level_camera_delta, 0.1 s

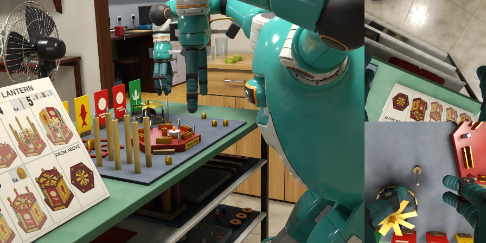R -64 307 1572, 2 100 -9, -27 -9 -96, 43, tips 0 -31 146, 12 29 147, -12 30 147. L 17 191 903, 0 100 -1, -9 -1 -100, 126, tips 0 75 145, 12 -74 147, -12 -74 147. Base. Camera 445, -1 26 97, 100 4 0

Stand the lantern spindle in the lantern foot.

R496510510499500500500t500500500i500500500m500500500 L500500500 B500500500
